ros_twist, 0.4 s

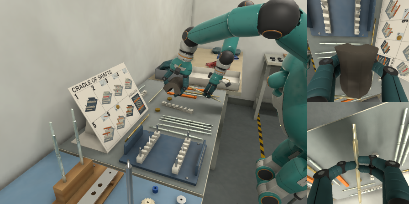R 460 -46 88, 27 3 -96, 23 97 10, 2, tips 0 -12 128, 12 8 130, -12 8 130. L 578 260 222, 27 0 -96, 96 0 27, 24, tips 0 22 146, 12 -20 147, -12 -19 146. Base. Camera 357 1033 554, 34 -84 -43, -93 -38 1

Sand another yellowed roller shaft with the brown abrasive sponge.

right_twist: {linear: {x: 0.028, y: -0.050, z: 0.033}, angular: {x: -0.58, y: -0.39, z: 1.59}}
right_gripper: {position: 0.000}
right_thumb: {thumb_x: 0.000, thumb_y: 0.000, thumb_z: 0.000}
right_index: {index_x: 0.000, index_y: 0.000, index_z: 0.000}
right_middle: {middle_x: 0.000, middle_y: 0.000, middle_z: 0.000}
left_twist: {linear: {x: -0.068, y: -0.136, z: -0.040}, angular: {x: 0.01, y: 0.60, z: 0.00}}
left_gripper: {position: 0.020}
left_thumb: {thumb_x: 0.000, thumb_y: 0.000, thumb_z: 0.000}
left_index: {index_x: 0.000, index_y: 0.000, index_z: 0.000}
left_middle: {middle_x: 0.000, middle_y: 0.000, middle_z: 0.000}
cmd_vel: {linear: {x: 0.000, y: 0.000}, angular: {z: 0.000}}
